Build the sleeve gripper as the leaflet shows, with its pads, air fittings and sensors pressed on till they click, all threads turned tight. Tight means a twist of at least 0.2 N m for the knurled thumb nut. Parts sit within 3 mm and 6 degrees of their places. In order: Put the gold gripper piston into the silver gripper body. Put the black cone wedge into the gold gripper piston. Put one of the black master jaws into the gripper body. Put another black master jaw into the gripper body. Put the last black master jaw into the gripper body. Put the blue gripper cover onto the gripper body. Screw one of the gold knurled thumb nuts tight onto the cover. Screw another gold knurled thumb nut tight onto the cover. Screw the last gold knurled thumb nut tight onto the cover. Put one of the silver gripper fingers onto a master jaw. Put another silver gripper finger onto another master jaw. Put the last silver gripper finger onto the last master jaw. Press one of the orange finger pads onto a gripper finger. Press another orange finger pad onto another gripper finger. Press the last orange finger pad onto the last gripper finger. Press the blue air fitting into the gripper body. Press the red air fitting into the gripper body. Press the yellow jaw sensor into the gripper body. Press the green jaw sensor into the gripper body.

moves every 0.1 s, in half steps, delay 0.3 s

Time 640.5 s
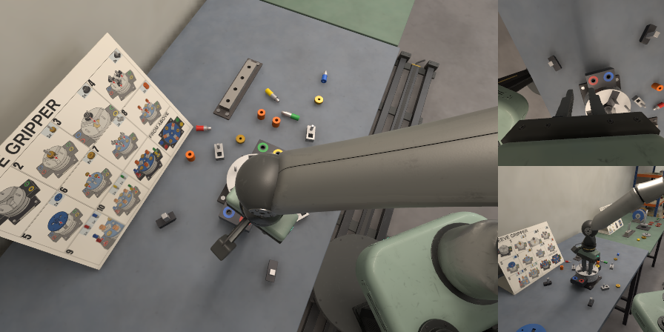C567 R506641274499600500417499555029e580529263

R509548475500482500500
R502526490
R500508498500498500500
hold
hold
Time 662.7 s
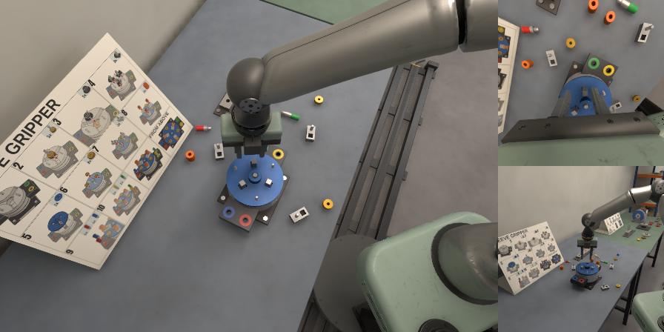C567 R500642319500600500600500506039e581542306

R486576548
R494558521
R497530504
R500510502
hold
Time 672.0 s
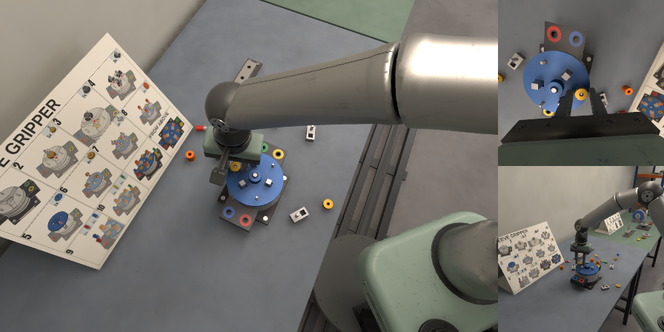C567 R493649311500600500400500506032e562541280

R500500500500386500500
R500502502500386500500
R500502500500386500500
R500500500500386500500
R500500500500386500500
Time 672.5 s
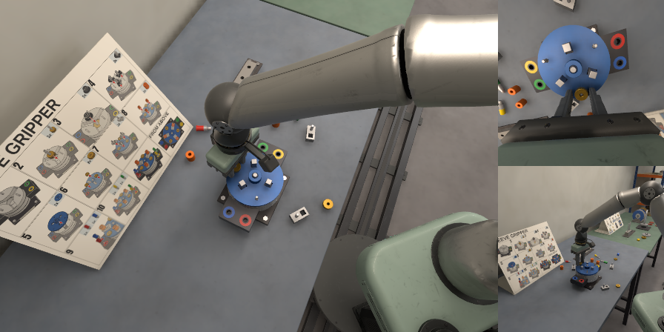C567 R493649311500600500449500414032e566542288

R500500500500388500500
R500500500500386500500
R500500500500386500500
R500500500500386500500
R500500500500386500500
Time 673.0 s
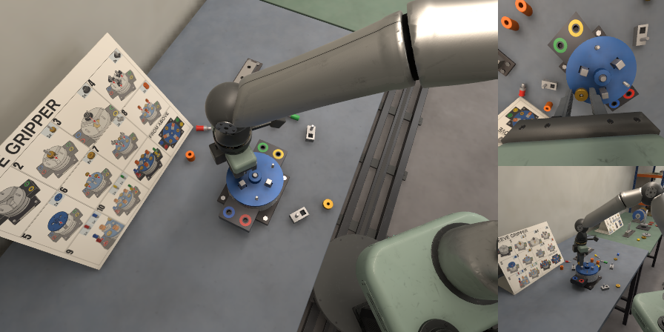C567 R493649311500600500554500416032e569543296

R500502500500386500500
R500500500500386500500
R500500498500386500500
R500500500500388500500
R500502500500386500500
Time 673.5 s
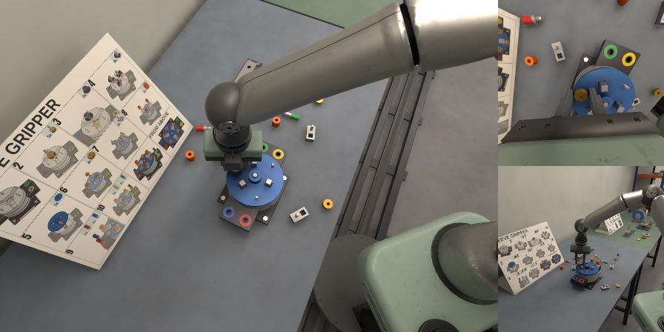C567 R493649311500600500599500510032e572547306

R500500500500386500500
R500500500500386500500
R500500500500412500500
R500500500500460500500
hold
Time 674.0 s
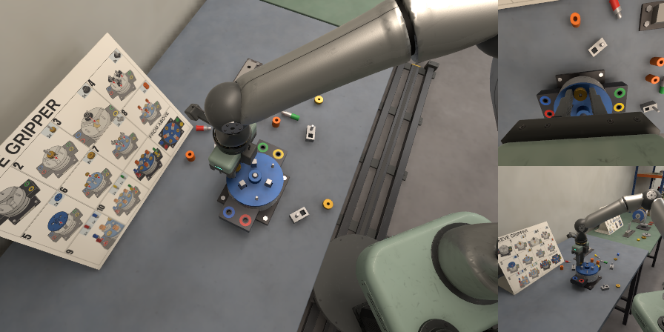C567 R493649311500600500537500593032e575552316

hold
hold
R500500500500500500469
hold
hold
hold
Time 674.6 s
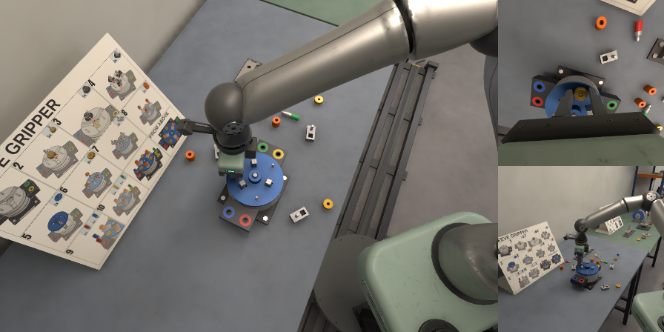C567 R493649311500600500508500600032e576555319

R500502500500526500500
R500502500500574500500
R500502502500604500500
R500502502500612500500
R500502502500614500500
R500502502500614500500
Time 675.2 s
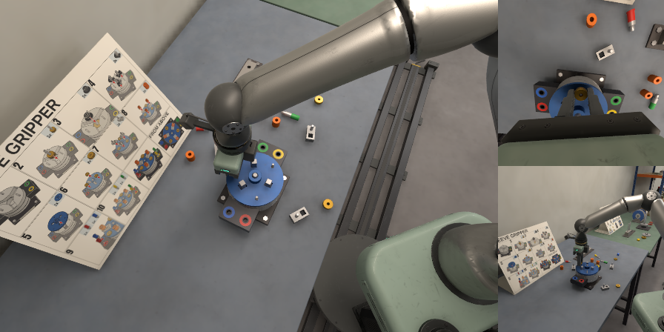C567 R493649311500600500534500594024e575553317

R500500502500614500500
R500500502500614500500
R500500502502614500500
R502500502502614500500
R502500502500614500500
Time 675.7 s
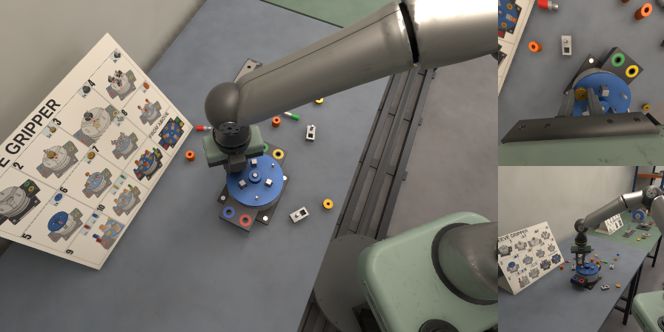C567 R493649310500600499599500513024e572547307

R502500502500614500500
R502500502500614498500
R502500502500614498500
R502500502500614498500
R502500502500614498500
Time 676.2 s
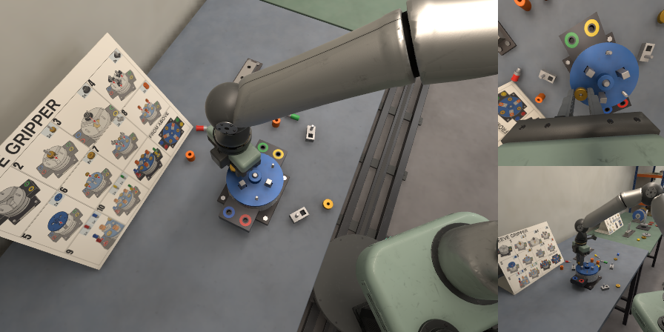C567 R493649310499600500557500418024e569543297

R502500502500614500500
R502500502500614500500
R502500502500616498500
R502500500500614498500
R502500500500614500500
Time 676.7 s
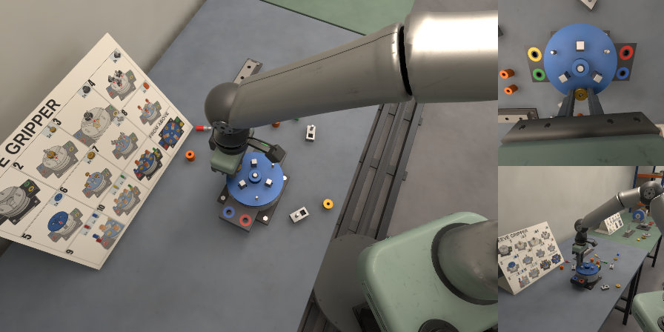C567 R493649311500600500453500412024e566542289

R502500500500614500500
R502500500500614498500
R502500500500614498500
R500500500500614500500
R500500500500614500500
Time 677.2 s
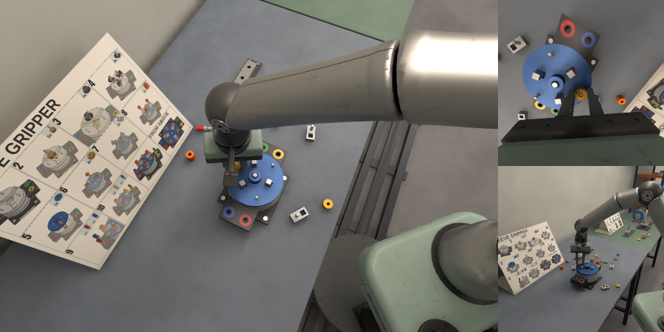C567 R493649311500600500400500503024e563541281

R500500500500614498500
R500500500500614498500
R500500500500612500500
R500500502500614500500
R500500502500588500500
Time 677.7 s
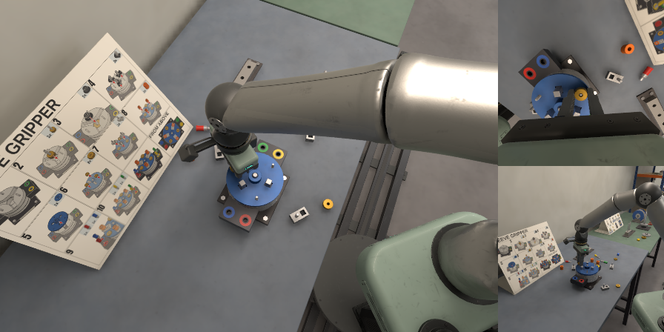C567 R493649311500600500458500591024e559542272

R500500502500542500500
hold
hold
R500500502500498500510
R500500502500498500507
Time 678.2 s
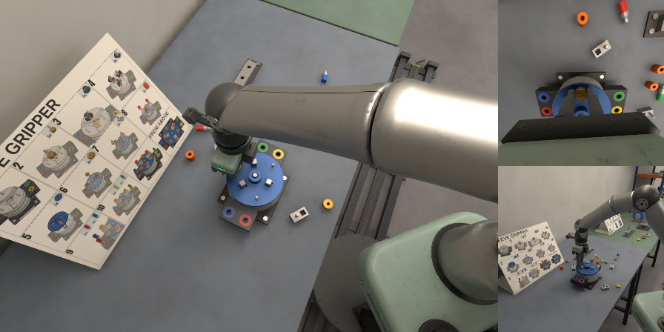C567 R493649311500600500539500592024e556544266

hold
hold
R500500498500492500500
R500500500500450500500
R500500500500408500500
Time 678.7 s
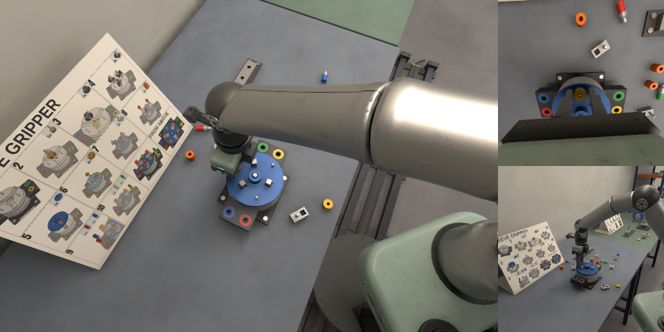C567 R493649311500600500539500592031e556544266

R500500500500390500500
R500500500500386500500
R500500500500386500500
R500500500500386500500
R500500500500386500500
